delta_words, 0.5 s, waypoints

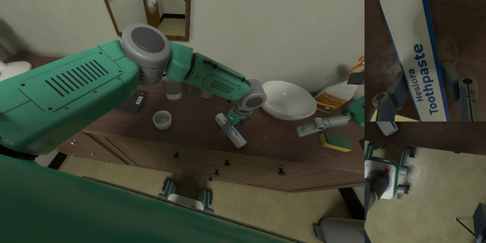R 360 272 133, 0 100 0, 97 0 -25, 116. L 226 497 300, 0 100 0, 90 0 43, 42. Base. Head 14 55. Camera 525, 0 83 56, 100 0 0

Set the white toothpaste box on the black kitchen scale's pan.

R right 0 L left 15 up 57 away 2 tipaway 0 close 4 B500500500
